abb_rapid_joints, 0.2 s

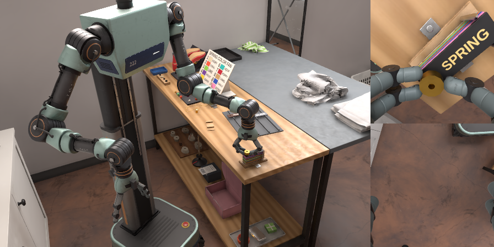R joints -15 39 112 38 -92 -76, 347 -385 146, 0 0 -100, 0 100 0, 126, tips 0 -75 146, 12 74 147, -12 74 147. L joints 14 -4 73 -5 -87 -166, 491 204 58, 0 1 -100, 98 21 0, 22, tips 0 21 130, 12 -18 130, -12 -18 130. Torso joints 892. Base. Camera 1056 -907 976, -55 66 -51, 79 60 -7
T_ROB_R: MoveAbsJ [-15.2,39.3,111.7,37.8,-91.9,-76.4], vmax, fine, tool0;
T_ROB_R: g_MoveTo 126.1;
T_ROB_R: Set_thumb [0.0,-74.9,145.6];
T_ROB_R: Set_index [11.5,73.7,146.7];
T_ROB_R: Set_middle [-11.5,73.7,146.7];
T_ROB_L: MoveAbsJ [14.1,-4.5,73.0,-4.7,-87.2,-166.3], vmax, fine, tool0;
T_ROB_L: g_MoveTo 21.7;
T_ROB_L: Set_thumb [0.0,20.8,130.0];
T_ROB_L: Set_index [11.5,-18.2,130.3];
T_ROB_L: Set_middle [-11.5,-17.8,130.4];
Set_torso [892.0];
Set_base [0.0,0.0,0.0];

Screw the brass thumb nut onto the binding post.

T_ROB_R: MoveAbsJ [-15.3,39.4,111.8,37.8,-91.8,-76.4], vmax, fine, tool0;
T_ROB_R: Set_index [11.5,73.6,146.8];
T_ROB_R: Set_middle [-11.5,73.6,146.8];
T_ROB_L: MoveAbsJ [14.1,-4.6,73.4,-4.9,-87.6,-165.2], vmax, fine, tool0;
T_ROB_L: g_MoveTo 31.5;
T_ROB_L: Set_thumb [0.0,25.8,129.5];
T_ROB_L: Set_index [11.5,-22.7,130.4];
T_ROB_L: Set_middle [-11.5,-23.4,130.4];
